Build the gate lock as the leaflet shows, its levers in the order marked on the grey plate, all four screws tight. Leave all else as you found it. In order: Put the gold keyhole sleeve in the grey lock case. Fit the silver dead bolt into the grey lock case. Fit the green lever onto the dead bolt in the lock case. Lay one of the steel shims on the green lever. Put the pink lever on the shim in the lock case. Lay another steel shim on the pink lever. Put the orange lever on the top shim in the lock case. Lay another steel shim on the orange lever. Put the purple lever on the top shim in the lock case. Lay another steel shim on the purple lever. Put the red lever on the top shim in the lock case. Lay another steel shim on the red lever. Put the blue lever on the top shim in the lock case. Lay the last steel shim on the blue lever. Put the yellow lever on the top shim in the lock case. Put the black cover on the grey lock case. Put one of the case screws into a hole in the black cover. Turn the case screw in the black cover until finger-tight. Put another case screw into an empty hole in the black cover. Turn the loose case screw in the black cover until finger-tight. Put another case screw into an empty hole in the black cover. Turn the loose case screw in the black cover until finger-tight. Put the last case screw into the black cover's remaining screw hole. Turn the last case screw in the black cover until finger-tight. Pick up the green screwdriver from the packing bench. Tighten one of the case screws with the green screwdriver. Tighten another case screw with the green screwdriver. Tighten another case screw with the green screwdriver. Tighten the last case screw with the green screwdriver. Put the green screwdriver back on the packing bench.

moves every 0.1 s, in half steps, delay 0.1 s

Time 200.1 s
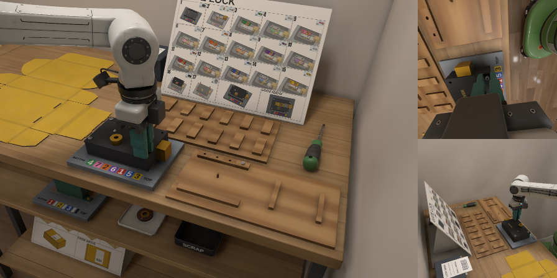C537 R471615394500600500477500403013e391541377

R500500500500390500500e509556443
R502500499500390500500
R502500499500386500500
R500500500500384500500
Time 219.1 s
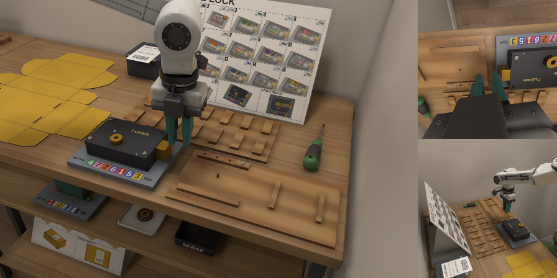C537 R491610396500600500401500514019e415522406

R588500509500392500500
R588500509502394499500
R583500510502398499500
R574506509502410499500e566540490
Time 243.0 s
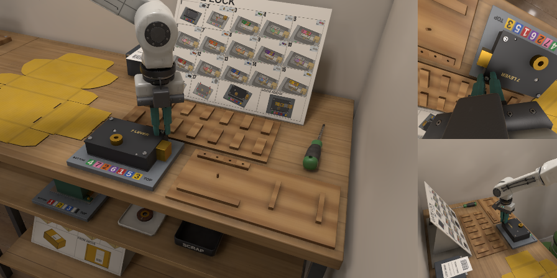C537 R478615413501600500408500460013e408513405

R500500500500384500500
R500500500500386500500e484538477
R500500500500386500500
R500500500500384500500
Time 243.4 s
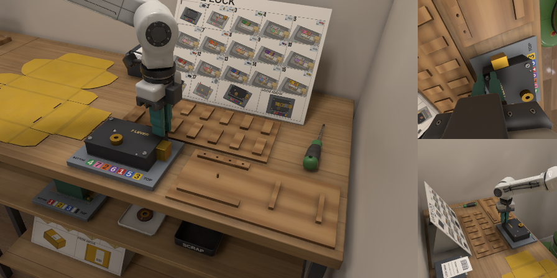C537 R478615413501600500469500405013e404522400

R500500500498384501500e489542474
R500500500498386501500
R500500500500386500500
R500500500500386500500
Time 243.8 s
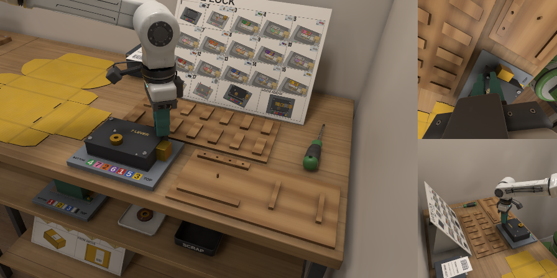C537 R478615413500600500550500413013e401532394

R499498498500384500500e497548464
R499498498500384500500
R502500499500386500500
R502500499500386500500
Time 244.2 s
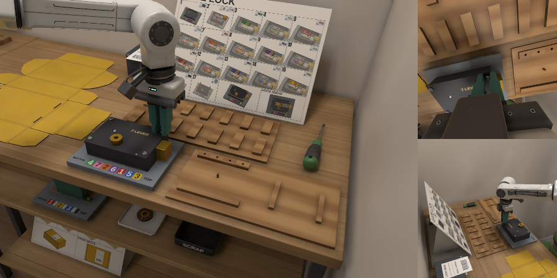C537 R478615413501600500595499470013e400539387

R500500500500386500500e511552460
R500500500500386500500
R500500500500386500500
R501500497500384500500e524554452
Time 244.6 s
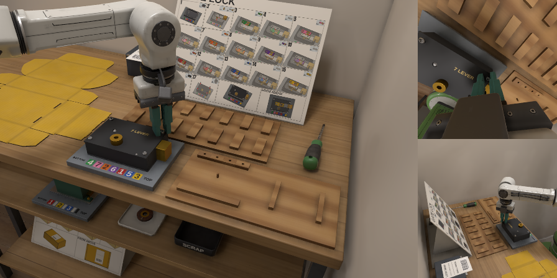C537 R478615413501600500580499559013e403554375

R502500499500384500500
R500500500500386500487
R500498500498386501500e538550451
R500498500498394501500
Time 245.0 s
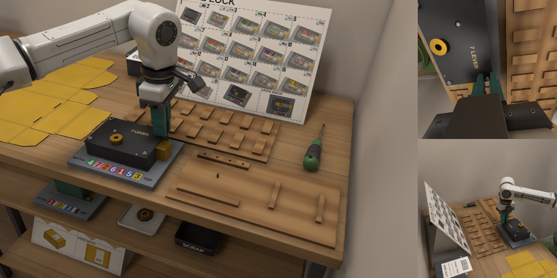C537 R478615413501600500509500600013e410566365

R500500500501432502500
hold
R500500500500496500500
hold
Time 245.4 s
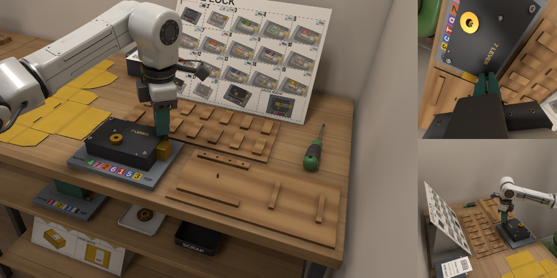C537 R478615413500600500469500595007e414569361

hold
hold
hold
R500500500500548500500e475476525
R500500500500594500500
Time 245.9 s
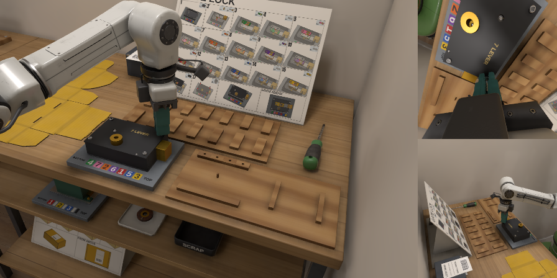C537 R478615413500600500481500598007e412568362

R500500500501614502500e456446555
R500500500501614502500
R500500500500616500500
R499500498500616500500e473442552
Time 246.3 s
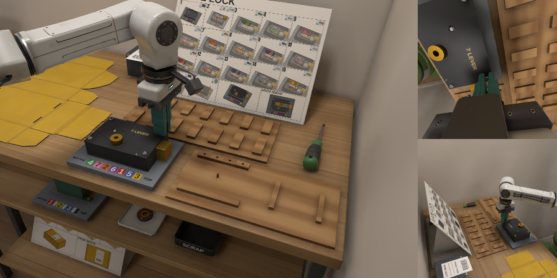C537 R478615413500600500560500580007e405557373

R499500498500614500500
R499500498500614500500
R499500498500614500500e490444548
R499500498501616502500
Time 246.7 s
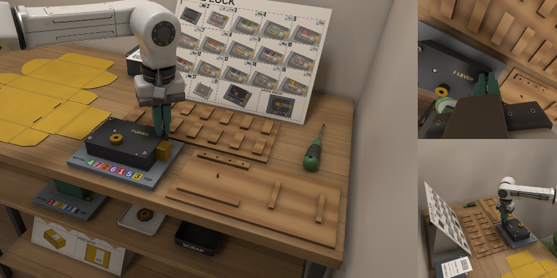C537 R478615413501600500600499509007e401545383

R499500498501616502500
R499500498501614502500
R497500499499614503500e505444542
R497500499499614503500
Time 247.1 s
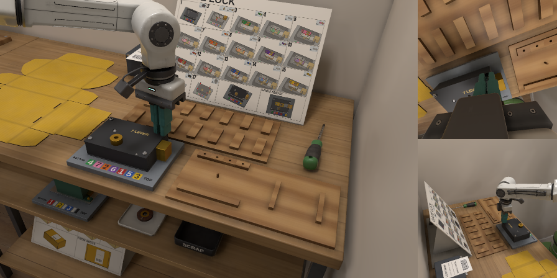C537 R478615413501600500573500432007e401534392

R497500499501616502500
R497500499501616502500
R497500499501614502500e516452533
R497500499501614502500
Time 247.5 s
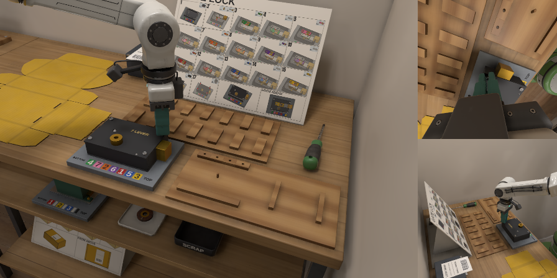C537 R478615413501600500498500400007e403524399

R497500499501616502500
R497500499501616502500
R497500499501614502500e521454527
R497500499501614502500
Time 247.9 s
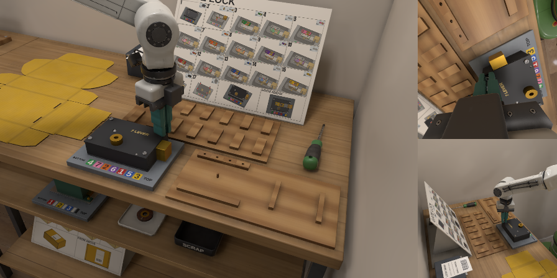C537 R478615413501600500424501435007e407515405

R498498501501614502500
R498498501501616502500
R498498501500616500500
R498498501500616500510e525466518
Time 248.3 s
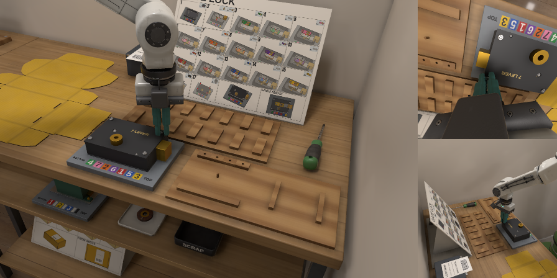C537 R478615413501600500400501503007e410509408

R498498501501614502506
R498498501501606502500
R498498501501568502500
R500500500500528500500
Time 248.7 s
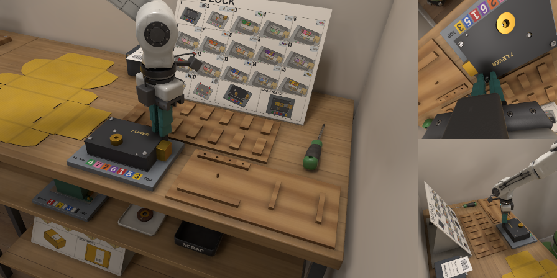C537 R478615413500600500433500574014e415502411

hold
hold
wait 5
R501500497
hold
